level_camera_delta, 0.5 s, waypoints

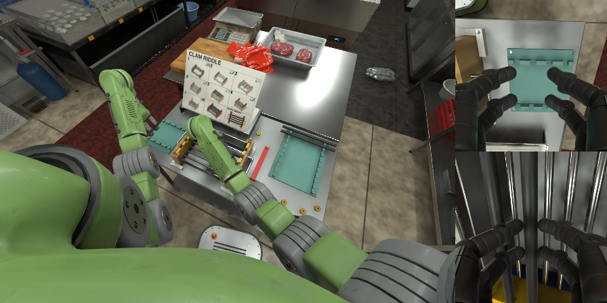R -60 695 438, 15 94 31, -42 34 -84, 15, tips 19 -16 146, 18 15 146, -18 15 146, -18 -16 146. L -366 617 474, 0 100 0, -89 0 45, 34, tips 18 25 147, 18 -25 147, -18 -24 146, -18 25 147. Base. Head 13 60. Camera 784, 0 87 50, 100 0 0

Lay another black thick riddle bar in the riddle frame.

R503482497500500500505t500497500i500502500m500502500r500498500 L500500500500500500501t500499500i500500500m500500500r500500500 B500500500 E499499
